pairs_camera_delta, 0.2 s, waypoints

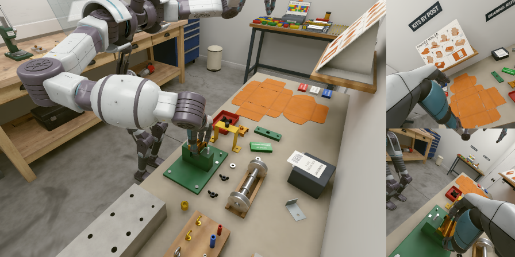R 24 59 787, 1 79 61, 45 -55 70, 49, tips 21 22 153, 33 93 154, 9 90 154. L 292 -570 1021, 0 78 62, -91 -26 33, 119, tips 22 14 152, 30 -130 154, 6 -130 154. Base. Camera 656, 0 -78 -63

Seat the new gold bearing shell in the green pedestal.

R: position x=+1 y=+0 z=+0 rotation rx=+0.5 ry=-0.4 rz=-0.3 grip=-15 thumb thumb_x=+2 thumb_y=+20 thumb_z=-4 index index_x=-1 index_y=-10 index_z=-2 middle middle_x=+0 middle_y=-8 middle_z=-3 | L: position x=+0 y=+0 z=+0 | base forward=+0 left=+0 turn_left=+0.0
